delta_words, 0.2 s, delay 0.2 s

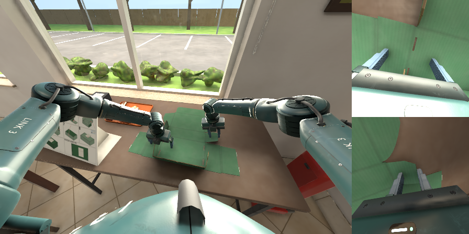R 222 528 434, 28 96 -5, 93 -28 -23, 36. L -82 553 392, 4 99 14, 97 0 -23, 110. Base. Head 5 42. Camera 569, 0 67 75, 100 0 0

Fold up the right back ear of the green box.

R left 8 up 2 away 2 tipnear 1 tipright 3 close 2 L left 2 down 21 near 4 tipnear 1 open 1 B500500500
